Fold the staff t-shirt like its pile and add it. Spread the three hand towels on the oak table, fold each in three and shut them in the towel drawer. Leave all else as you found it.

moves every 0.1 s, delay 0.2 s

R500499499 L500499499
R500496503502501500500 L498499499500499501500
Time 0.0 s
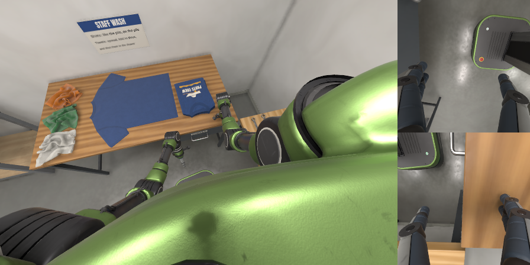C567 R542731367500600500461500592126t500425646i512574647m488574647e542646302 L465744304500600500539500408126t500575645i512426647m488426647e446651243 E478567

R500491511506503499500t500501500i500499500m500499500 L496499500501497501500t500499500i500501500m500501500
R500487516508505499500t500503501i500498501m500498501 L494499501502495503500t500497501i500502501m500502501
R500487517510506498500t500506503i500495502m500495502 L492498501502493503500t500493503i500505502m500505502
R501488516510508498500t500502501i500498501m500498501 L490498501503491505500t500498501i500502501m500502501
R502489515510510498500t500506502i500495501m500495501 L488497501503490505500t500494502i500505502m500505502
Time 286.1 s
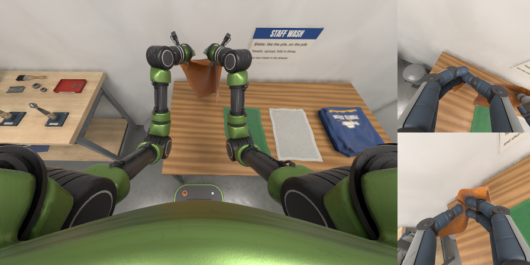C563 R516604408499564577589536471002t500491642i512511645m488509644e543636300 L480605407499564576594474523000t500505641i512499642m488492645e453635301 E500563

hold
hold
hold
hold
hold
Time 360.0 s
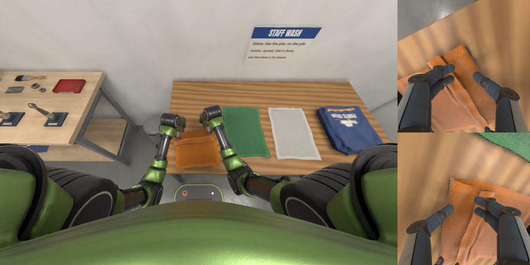C563 R512698357508599487550484415037t500473645i512527647m488526647e546651269 L467697349496599491542510590034t500526645i512475646m488475646e446654254 E500563

R501505508 L496506505
R502506507 L497506504
R502506505 L498505503
R502504503 L499503501
hold
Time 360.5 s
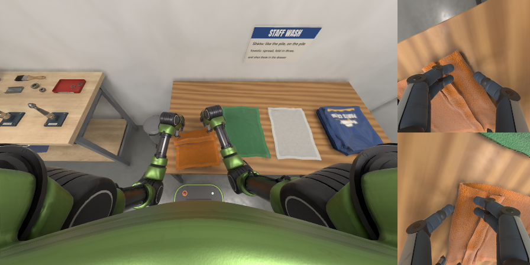C563 R512699361506599490549489414036t500473645i512526647m488526647e546651270 L465699351496599490541511591036t500527646i512474646m488474646e446653256 E500563

hold
hold
R500505499 L500505499
R500510499 L500510499
R500515499501500501500 L500514499
R500515499t500502501i500498500m500498500 L500514498t500498500i500502500m500502500
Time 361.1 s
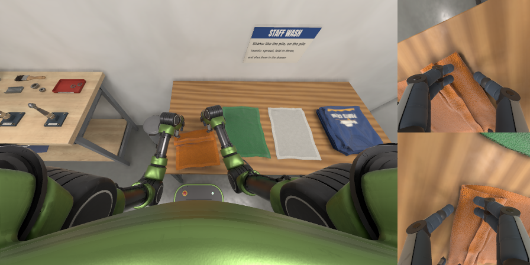C563 R512700362506599491549489414036t500473645i512526647m488526647e546650271 L465700352496599490541510591036t500527646i512474646m488474646e446653256 E500563

R501510498500500500500t500504499i500496499m500496499 L500511498t500496499m500503500
Rt500502500i500497500m500497500 L499506497t500497500
R502503497t500504499i500497499m500497499 L499502497499500500500t500496499i500503500m500503500
R501502497499500499500t500510497i500492498m500492498 L499502496t500490497i500508498m500508498
R502502497t500517494i500486496m500487496 L499502497498500501500t500482494i500513497m500514496
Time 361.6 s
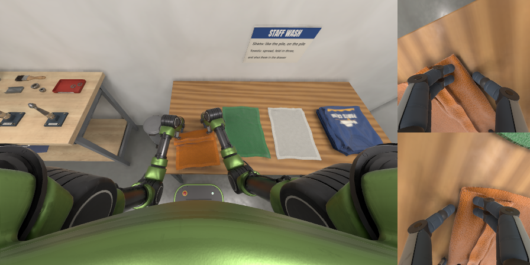C563 R512705362505599491549489414032t500475645i512524646m488524646e546651270 L465705352496599491541510591032t500524645i512475646m488476646e446653256 E500563

R501501497498500499500t500517494i500485496m500485496 L499501497t500477490i500518494m500519493
R502501497t500517493i500485495m500484495 L499501497498500501500i500516495m500516495
R502501497498500499500t500512495i500488496m500487496 L499500497498500501500t500489496i500512497m500512497
R502500497498500499500t500510497i500489497m500490497 L499500497498500501500t500490497i500510498m500510498
R502500496497500499500m500490497 L499500496498500501500t500489496i500510497m500511497
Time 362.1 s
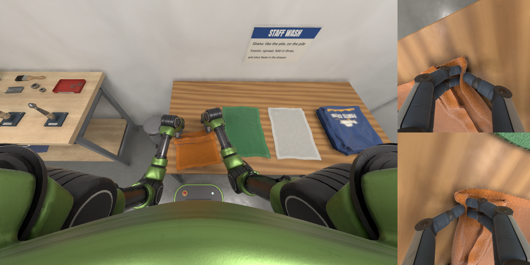C563 R513705361507599489549487414000t500493639i512511642m488510642e546651270 L464706351495599488541513590002t500507639i512489643m488488643e446653256 E500563

R502501496497500498500t500511496i500489497m500489497 L498501496497500502500t500487494i500511496m500512495
R502501496497500498500t500512495i500488496m500488496 L498501496497500502500t500486494i500512496m500513495
R502501496497500498500t500513494i500487495m500487495 L498501496497500502500t500485493i500512495m500514494
L499501496497500501500i500512495
R502502497498500499500t500513494i500488495
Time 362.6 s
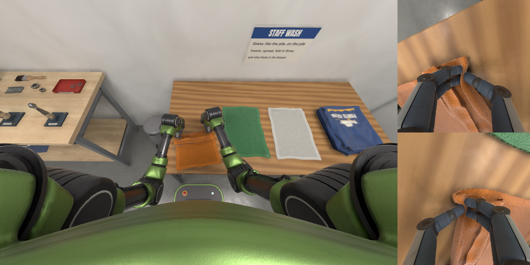C563 R513705360508599486549484414000t500493640i512509644m488509644e545650272 L464705350493599485540516590001t500508641i512490644m488489644e446653257 E500563

Rm500488495 Lm500514494
Rt500512495i500489496m500489495
Rt500513494i500488495m500488495
Rt500514493i500487494m500487494
Rt500515493m500486494 Li500513495
hold
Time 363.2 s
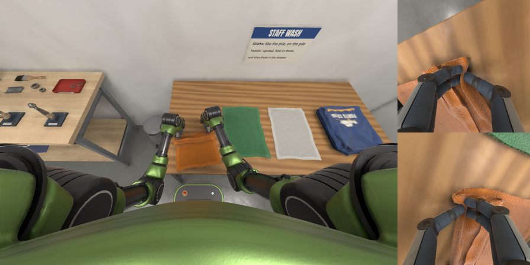C563 R513705360509598483549481415000t500493641i512509644m488509644e545650272 L464705349492598483540519590001t500508641i512490644m488489644e446653258 E500563

Ri500486494
Lt500484492m500515494
hold
Li500513494
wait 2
R502501498501500500500 L499501498501500500500
R502501498502500501500 L499500498502500499500
R502499498504500501500 L499498498504500499500
R502498498505500502500 L499496498505500498500
R502495498507500503500m500485493 L500494499507501497500
R502492498508500504500 L500491501509501497500
R502488498509500504500 L501488501510501497500
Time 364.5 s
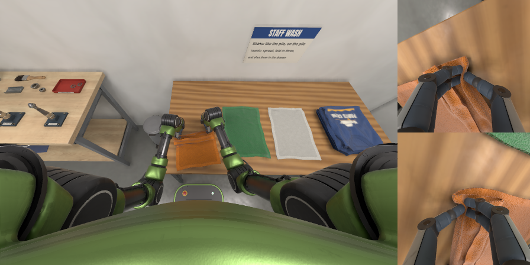C563 R513705360508599487549485414000t500493641i512509644m488509645e546650270 L464705349493599486540516590001t500508641i512491644m488490645e446653256 E500563

R502485499510500504500 L501485502510501496500
R502483499509500504500 L502482503510502496500t500483492
R502481500509500503500t500516492 L502480504509502497500
R502478501507500502500 L503477507507503498500
R503474502506500501500 L504474509505504499500t500483491m500515493
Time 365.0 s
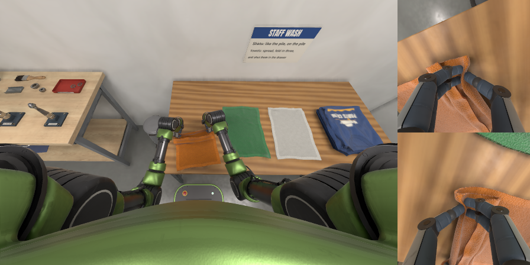C563 R514700360502600499549498413000t500493641i512509644m488509645e548652263 L465700350498600499542502591001t500508642i512491644m488490645e445654250 E500563

R505470502504500501500i500485494 L505470511504504500500i500514494m500516493
R507467502504500500500 L506468512504504501500
R508465502503500500500 L506466512504504501500
R508465501504500500500i500485493 L506466511504505500500
R507466501504499500500 L506466510504504500500
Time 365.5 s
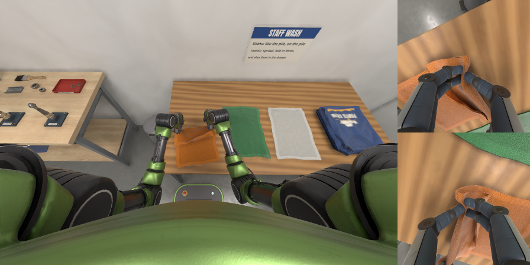C563 R515690361500600507549506413000t500493642i512509645m488509645e550653261 L466689355500600507547494588001t500508642i512491645m488490645e445654252 E500563

R506467501504499500500 L505467509504504500500
R505469501504499500500 L505469508504503500500
R505471500503499500500 L504471507504503500500
R504474500503499500500 L504474506503503500500
R504477500503499500500m500485493 L503477505503502500500
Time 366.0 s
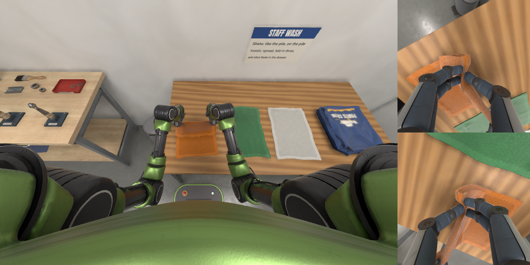C563 R518676362500599513550511414000t500493642i512509645m488509645e550653262 L469676359500599513552489585001t500508642i512491645m488490645e446653257 E500563

R503481500 L503481504502502501500
R502486500502500499500 L502486502502501501500
R501491499 L501491501
hold
hold
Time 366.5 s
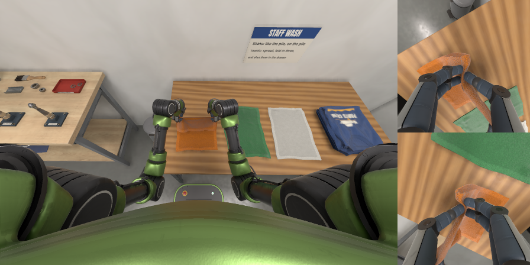C563 R519667362500599517551514415000t500493642i512509645m488509645e549652263 L470667362499599517554486583001t500508642i512491645m488490645e447652262 E500563

hold
hold
R500502499 L500502499
R500506499 L500506498
R500510498 L499511497
R500513497 L499514497
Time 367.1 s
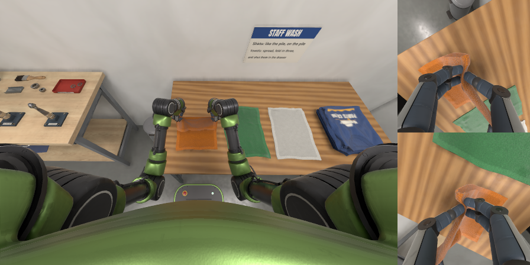C563 R519666362500599517551515415000t500493642i512509645m488509645e549652263 L470666362499599517554486583001t500508642i512491645m488490645e447652262 E500563

R499516496 L499517495
R500519494 L499520493
R500522490 L500521490
R500523486 L500522486
R500521482501499500500 L500521482501500500500
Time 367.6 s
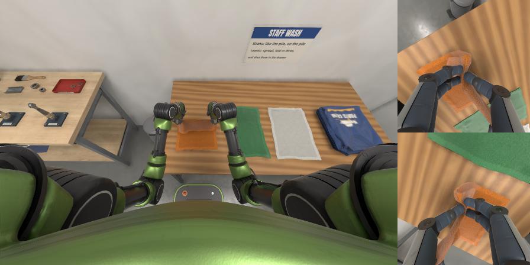C563 R519673361500599517551514415000t500493642i512509645m488509645e550653260 L470673360499599517554486583001t500508642i512491645m488490645e446653258 E500563

R500519478 L500519478
R500517476502498500500 L500518476502501500500
R500517476502498500500 L500517475
R501517476502498500500 L500517475502501500500
R501517476501498500500 L500517476
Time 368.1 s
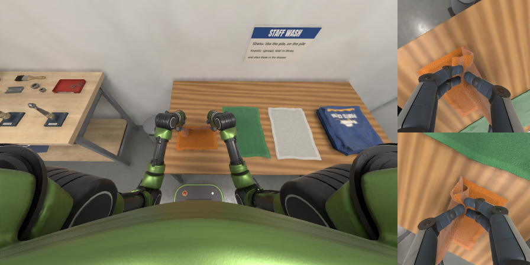C563 R519681354500598518552515416000t500493642i512509645m488509645e553654251 L470681353499598518555485582001t500508642i512491645m488490645e444654248 E500563

R500517476501498500500 L500518476501501500500
R500517476501497500500 L500518476501501500500
R500518477 L500518476501502500500
R500518477501498499500 L500518476
R500518477 L500518476
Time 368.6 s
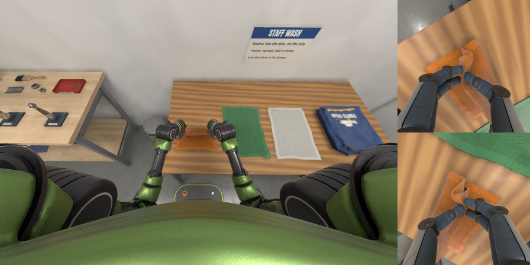C563 R519689344500598520555517418000t500493642i512509645m488508645e557654240 L470689343499598520556484581001t500508642i512491645m488490645e442654236 E500563

R500518477 L500518477500501500500
R500517479500499500500 L500517479
R501517481500498500500 L500516480500501500500
R501515483 L500514482
R500513486 L500512485
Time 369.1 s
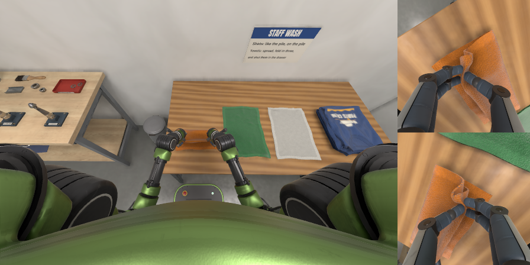C563 R519696336500598521556517419000t500493642i512509645m488508645e561652231 L470696335500598520557483580001t500508642i512491645m488490645e439652227 E500563

R500510488500499500500 L500510488
R500508491500499500500 L500507491
L500504494
L500502496
hold
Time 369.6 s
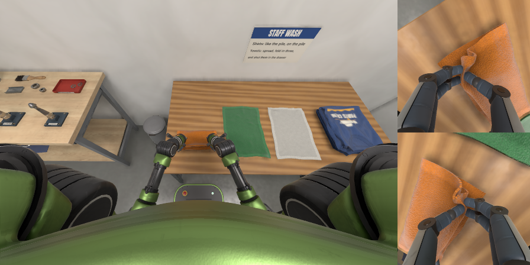C563 R519701331500598521558517420000t500493642i512509645m488508645e563651226 L470701329500598520558483580001t500508642i512491645m488490645e437650221 E500563

hold
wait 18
R500500498496499500500 L500500498496501500500
R500501497491499500500 L500501497492501500500
R500501496488499500500 L500501497488501500500
R500502496487499500500t500515493i500486494m500486494 L499502497487501500500i500513494m500515493
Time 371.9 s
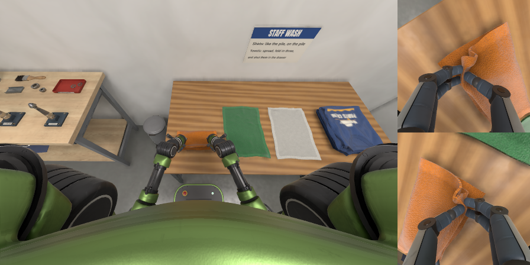C563 R520702330500598520558516420000t500493642i512509645m488508645e563651226 L470701329500598519558484580001t500508642i512491645m488490645e437650221 E500563

R500501497t500513494i500488495m500488495 Lt500484492i500512494
Rt500512494i500489495m500489495 L500500498495500500500t500485493i500512495m500514494
R501500498498500500500t500507497i500492497m500492497 Lt500490496i500508497m500510496
Rt500497501i500501500m500501500 Lt500501501i500499500m500501500
R501499497t500490503i500507501m500507501 L499499498t500508503i500494501m500495501
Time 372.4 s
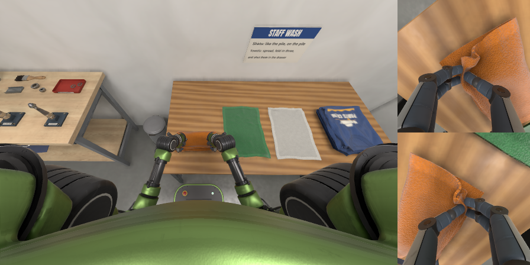C563 R520702329500600506559505420000t500493642i512509645m488509645e560652230 L470702327500600506559495581001t500508642i512491645m488490645e439652226 E500563

R502499496t500489503i500508501m500508501 L498500498t500511503i500492501m500493501
R502500496t500487503i500509501m500510501 L498500497t500512503i500491502m500490501
R502500496t500494502m500506501 L498500496t500507501i500495501m500494500
R502500496t500495500i500506500m500506500 L498499495t500505500i500495500m500495500
R503499496t500497500m500504500 L497499496i500496500m500497500
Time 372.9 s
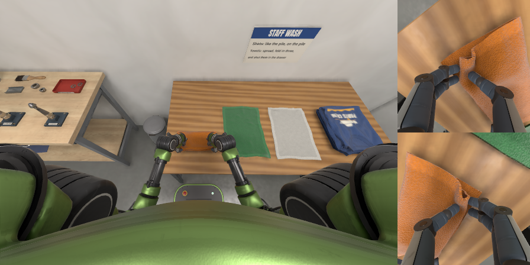C563 R520702328500600505559504419014t500484645i512515646m488515646e560652230 L470702327500600505558496581015t500517645i512484646m488484646e439652226 E500563

R503499496t500495500i500505500m500505500 L497499496t500504500i500494500m500495500
R503499495t500496500m500504500 L497500495i500496500
R503499492 L497499492
R504498488 L496498489m500499500
R506496484 L494496484t500501500
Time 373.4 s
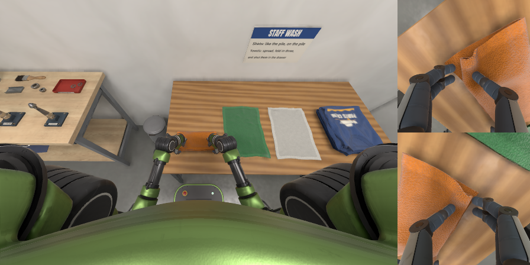C563 R521702327500600505559504420032t500475646i512524647m488524647e561652228 L469702325500600505558496581032t500525646i512476647m488476647e439651224 E500563

R507492481 L493493481
R507487481 L494487481
R506482484 L495482483
R504478488 L497477488
R502476493 L498476493
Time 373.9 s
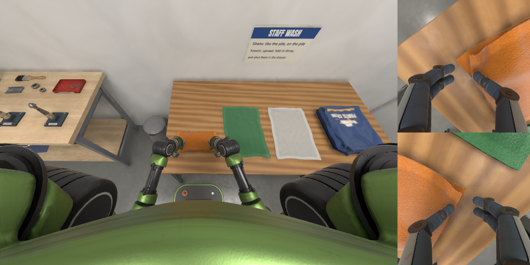C563 R523700321500600505559504420034t500474646i512525647m488525646e563650222 L467700320500600505558496581034t500526646i512475647m488475647e438650218 E500563

R501478496 L499478497
R500481498 L500482498
R500488499 L500488499
hold
hold
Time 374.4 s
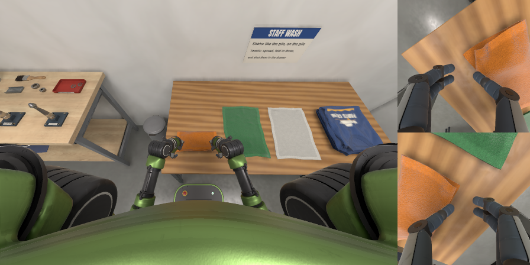C563 R525691318500600505559504420034t500474646i512525647m488525646e564650220 L466691316500600505558496581034t500526646i512475647m488475647e437649216 E500563

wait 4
L500500500
hold
hold
B499498500
B498490500
B497479500
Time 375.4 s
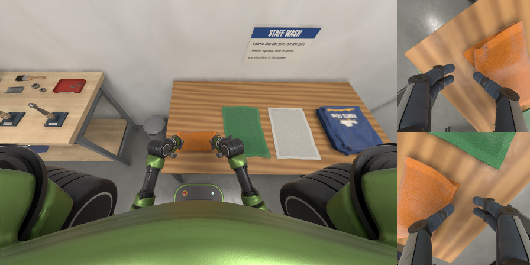C563 R525690318500600505559504420034t500474646i512525647m488525646e564650221 L466690317500600505558496581034t500526646i512475647m488475647e437649216 E500563

R503500499500500500500 B496468500
R505500499 B494458500
B493450500
B492443500
B492439500
